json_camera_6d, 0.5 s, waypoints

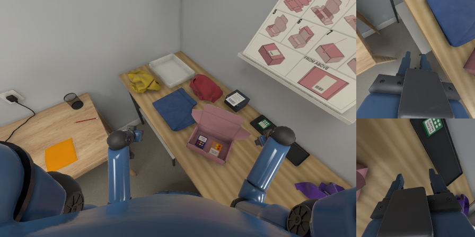R 459 119 742, 27 24 93, 94 -28 -20, 69. L -212 77 748, 5 -2 100, 100 7 -5, 28. Base. Camera 799, 0 -55 -83
{"right": {"position": [0.459, 0.119, 0.742], "rotation": [-0.217, -0.929, 0.299, 0.938, -0.283, -0.200], "gripper": 0.069}, "left": {"position": [-0.212, 0.077, 0.748], "rotation": [0.072, -0.997, -0.027, 0.996, 0.073, -0.052], "gripper": 0.028}, "base": [0.000, 0.000, 0.000]}

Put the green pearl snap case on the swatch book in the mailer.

{"right": {"position": [0.519, 0.044, 0.792], "rotation": [0.452, -0.878, 0.159, 0.847, 0.366, -0.385], "gripper": 0.069}, "left": {"position": [-0.212, 0.076, 0.748], "rotation": [0.079, -0.997, -0.026, 0.995, 0.080, -0.053], "gripper": 0.028}, "base": [0.000, 0.000, 0.001]}
